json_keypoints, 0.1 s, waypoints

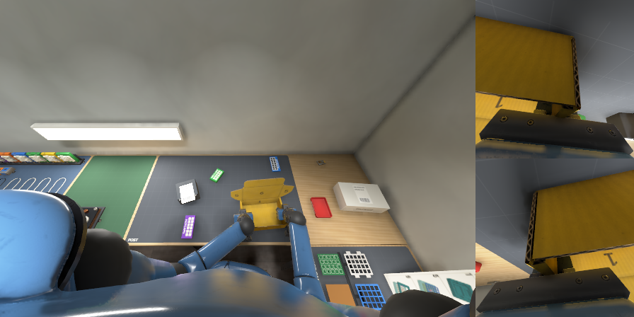R 479 -176 23, 50 13 -85, -26 97 0, 14. L 418 40 22, 51 13 -85, -25 97 0, 15. Base. Camera 100 13 926, 62 10 -78, 16 -99 0
{"right": {"points": [418.6, -192.0, 125.5, 483.3, -192.3, 23.1, 474.6, -159.7, 23.0]}, "left": {"points": [357.0, 24.4, 124.6, 413.6, 57.2, 22.5, 422.3, 23.5, 22.4]}, "base": [0.0, 0.0, 0.000]}

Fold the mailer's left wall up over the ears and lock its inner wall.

{"right": {"points": [418.0, -192.9, 120.7, 483.4, -191.9, 18.9, 475.0, -161.0, 18.8]}, "left": {"points": [354.5, 27.7, 104.7, 414.2, 59.5, 4.1, 422.4, 26.9, 4.3]}, "base": [-0.2, -0.2, -0.001]}
